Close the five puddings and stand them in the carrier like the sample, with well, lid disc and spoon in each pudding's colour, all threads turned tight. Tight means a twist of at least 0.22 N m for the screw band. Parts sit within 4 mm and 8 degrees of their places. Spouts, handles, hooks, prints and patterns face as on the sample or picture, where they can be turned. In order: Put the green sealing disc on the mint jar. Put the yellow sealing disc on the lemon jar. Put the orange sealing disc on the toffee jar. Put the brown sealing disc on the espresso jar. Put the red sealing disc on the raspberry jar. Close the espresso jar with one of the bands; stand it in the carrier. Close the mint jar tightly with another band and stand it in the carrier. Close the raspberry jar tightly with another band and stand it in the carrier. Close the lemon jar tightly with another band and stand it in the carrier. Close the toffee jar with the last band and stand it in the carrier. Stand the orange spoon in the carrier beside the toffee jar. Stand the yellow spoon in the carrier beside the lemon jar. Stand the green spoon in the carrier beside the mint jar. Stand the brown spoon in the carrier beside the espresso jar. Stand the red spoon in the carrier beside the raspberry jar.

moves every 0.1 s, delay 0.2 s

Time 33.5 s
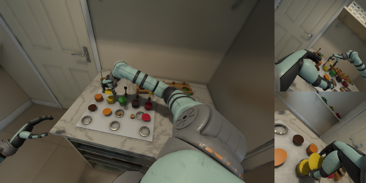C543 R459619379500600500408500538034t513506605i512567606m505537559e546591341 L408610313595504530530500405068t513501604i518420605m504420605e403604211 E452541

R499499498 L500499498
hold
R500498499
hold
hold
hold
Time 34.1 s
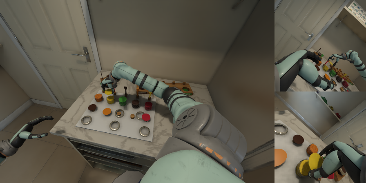C543 R459620379500600500408500538034t513506605i512567606m505537559e546591341 L408610312595504530530500405068t513501604i518420605m504420605e403604211 E452541

R501504499
R501511498500501500500
R501519498
R502524499
R501519499
R500512499
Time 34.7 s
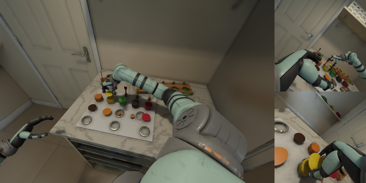C543 R459625379500600500408500539034t513506605i512567606m505537559e546594340 L408610312595504530530500405068t513501604i518420605m504420605e403604211 E452541

R500508499
R500504498
R500501498
hold
hold
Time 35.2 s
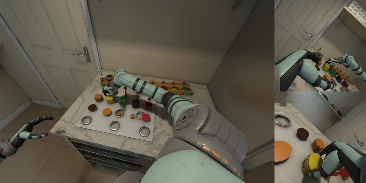C543 R459632379500600500408500539034t513505605i512567606m505537559e546597338 L408610312595504530530500405068t513501604i518420605m504420605e403604211 E452541

R501498499t499502500
R501497499t500501500i500499500
Rt500499500i500501500
R500495499t500498500i500502500
R500489499t500498500i500502500
R500484495t500497500i500503500
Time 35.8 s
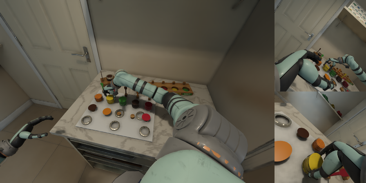C543 R460632379500600500408500539035t513505605i512568606m505537559e546597338 L408610312595504530530500405068t513501604i518420605m504420605e403604211 E452541

R499483480t500494500i500509500m500500501
R498484463t500496500m500500502
R498490454t500499500
R498498453500499500500t500502500m500500502e505511492
R498503464
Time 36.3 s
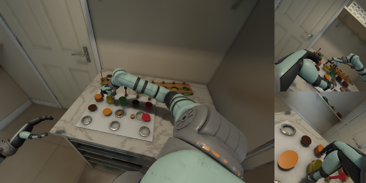C543 R459625369500600500408500539045t512499605i512576606m505537560e548595338 L408610312595504530530500405068t513501604i518420605m504420605e403604210 E452541

R498505478t500501500
R499503490
R500500496
hold
hold
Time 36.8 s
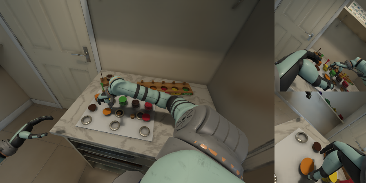C543 R458627356500600500408500539044t513501605i512577606m505537562e550599335 L408610312595504530530500405068t513501604i518420605m504420605e403604211 E452541

R501507499
R502517499
R501522499
R501522499
R501517499
R500510499
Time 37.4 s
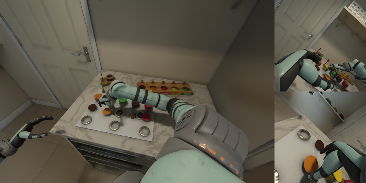C543 R458634356500600500408500538044t513501605i512577606m505537562e551602333 L408610312595504530530500405068t513501604i518420605m504420605e403604211 E452541

R500504499
hold
hold
hold
Rt500504500i500497500
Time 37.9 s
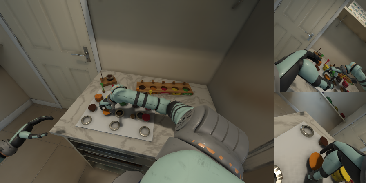C543 R458639356500600500408500538041t513503605i512576606m505537562e551604331 L408610312595504530530500405068t513501604i518420605m504420605e403604211 E452541

hold
Ri500497500
Rt500503500i500497500
Rt500503500i500497500
Rt500503500i500496500
Rt500503500
Rt500503500i500496500
Rt500503500i500496500
Rt500501500i500499500
Ri501499500m500500499
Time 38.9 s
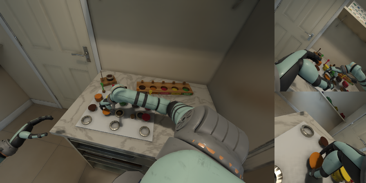C543 R458639356500600500408500538033t512508605i512570606m505537562e551604331 L408610312595504530530500405068t513501604i518420605m504420605e403604211 E452541

Rt501502500i501498500m500500498
hold
Rm500500498
Rt500503500
R500494499
